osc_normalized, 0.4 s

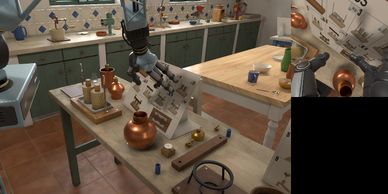R 615 206 210, 25 33 -91, 77 -63 -1, 61, tips 0 -43 176, 30 124 157, 0 41 178, -30 125 157. Camera 336 -713 580, 26 87 -42, 96 -28 0

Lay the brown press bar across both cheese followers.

[0.294, -0.511, -0.018, -0.010, 0.005, -0.241, 0.19, 0.000, 0.000, 0.000, 0.000, 0.000, 0.000, 0.000, 0.000, 0.000, 0.000, 0.000, 0.000]
